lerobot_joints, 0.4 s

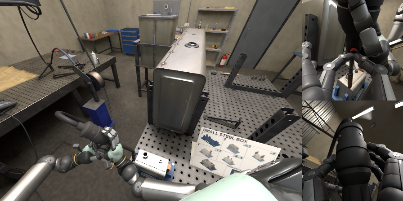R joints 5 9 -63 90 40 38 59, 483 106 399, 67 40 63, -1 -84 54, 66, tips 0 -42 145, 23 39 146, 0 41 146, -23 34 146. L joints 27 38 -44 69 -66 66 100, 471 97 304, -5 -96 27, -99 9 14, 0, tips 0 10 144, 23 -91 138, 0 -4 146, -23 -91 138. Torso joints 935. Base. Head -20 41. Camera 136 -27 870, 70 -26 -66, -34 -94 0
{"right_j1.pos": 5.3, "right_j2.pos": 8.6, "right_j3.pos": -62.7, "right_j4.pos": 90.2, "right_j5.pos": 39.7, "right_j6.pos": 38.3, "right_j7.pos": 58.7, "right_grip.pos": 52, "right_thumb_x.pos": 0.0, "right_thumb_y.pos": -42.2, "right_thumb_z.pos": 144.6, "right_index_x.pos": 23.0, "right_index_y.pos": 38.7, "right_index_z.pos": 146.2, "right_middle_x.pos": 0.0, "right_middle_y.pos": 41.3, "right_middle_z.pos": 146.4, "right_ring_x.pos": -23.0, "right_ring_y.pos": 34.0, "right_ring_z.pos": 146.2, "left_j1.pos": 27.4, "left_j2.pos": 37.6, "left_j3.pos": -44.2, "left_j4.pos": 69.3, "left_j5.pos": -66.1, "left_j6.pos": 66.0, "left_j7.pos": 99.6, "left_grip.pos": 0, "left_thumb_x.pos": 0.0, "left_thumb_y.pos": 10.4, "left_thumb_z.pos": 144.3, "left_index_x.pos": 23.0, "left_index_y.pos": -90.7, "left_index_z.pos": 137.9, "left_middle_x.pos": 0.0, "left_middle_y.pos": -4.2, "left_middle_z.pos": 145.8, "left_ring_x.pos": -23.0, "left_ring_y.pos": -90.7, "left_ring_z.pos": 137.9, "t1.pos": 935.4, "forward.pos": 0.0, "left.pos": 0.0, "turn_left.pos": 0.0, "pan.pos": -20.1, "tilt.pos": 41.2}

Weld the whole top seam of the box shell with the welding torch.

{"right_j1.pos": 5.6, "right_j2.pos": 7.9, "right_j3.pos": -62.5, "right_j4.pos": 89.0, "right_j5.pos": 39.9, "right_j6.pos": 40.0, "right_j7.pos": 59.1, "right_grip.pos": 40, "right_thumb_x.pos": 0.0, "right_thumb_y.pos": -7.2, "right_thumb_z.pos": 135.0, "right_index_x.pos": 23.0, "right_index_y.pos": 23.3, "right_index_z.pos": 143.7, "right_middle_x.pos": 0.0, "right_middle_y.pos": 24.2, "right_middle_z.pos": 143.6, "right_ring_x.pos": -23.0, "right_ring_y.pos": 16.9, "right_ring_z.pos": 142.5, "left_j1.pos": 26.1, "left_j2.pos": 36.7, "left_j3.pos": -42.0, "left_j4.pos": 70.8, "left_j5.pos": -65.7, "left_j6.pos": 63.8, "left_j7.pos": 100.8, "left_grip.pos": 0, "left_thumb_x.pos": 0.0, "left_thumb_y.pos": -2.5, "left_thumb_z.pos": 138.3, "left_index_x.pos": 23.0, "left_index_y.pos": -91.0, "left_index_z.pos": 137.6, "left_middle_x.pos": 0.0, "left_middle_y.pos": 15.2, "left_middle_z.pos": 135.3, "left_ring_x.pos": -23.0, "left_ring_y.pos": -91.0, "left_ring_z.pos": 137.6, "t1.pos": 936.0, "forward.pos": 0.0, "left.pos": 0.1, "turn_left.pos": 0.0, "pan.pos": -20.1, "tilt.pos": 41.2}
